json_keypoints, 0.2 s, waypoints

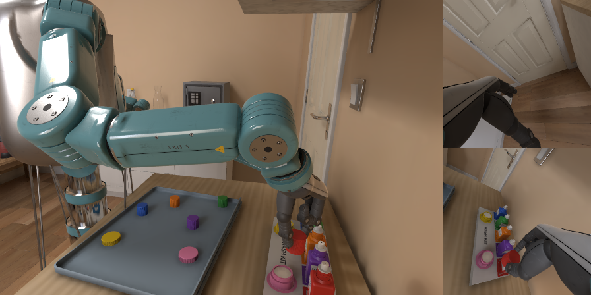R 375 -617 158, 0 1 -100, 98 21 0, 14, tips 15 27 124, 16 66 125, 7 45 63. L 336 368 43, 0 0 -100, -100 0 0, 96, tips 15 12 123, 21 -106 124, 4 -106 125. Base. Camera 111 -915 419, 37 89 -28, 93 -38 2
{"right": {"points": [375.2, -618.8, 278.4, 358.4, -620.8, 158.5, 391.3, -613.8, 158.5], "thumb": [15.2, 26.9, 124.4], "index": [16.1, 66.3, 125.3], "middle": [6.5, 44.8, 62.9]}, "left": {"points": [335.6, 368.3, 163.4, 277.6, 368.5, 43.5, 393.6, 368.5, 43.4], "thumb": [15.2, 11.9, 123.1], "index": [21.2, -105.6, 124.2], "middle": [4.1, -106.2, 125.3]}, "base": [0.0, 0.0, 0.000]}

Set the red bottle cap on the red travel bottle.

{"right": {"points": [410.8, -639.3, 282.3, 401.0, -640.8, 162.3, 420.6, -636.5, 162.3], "thumb": [17.1, 44.8, 119.0], "index": [18.2, 48.4, 119.4], "middle": [6.5, 44.9, 62.8]}, "left": {"points": [335.6, 368.4, 163.6, 277.6, 368.5, 43.6, 393.6, 368.5, 43.6]}, "base": [0.1, -0.1, 0.000]}
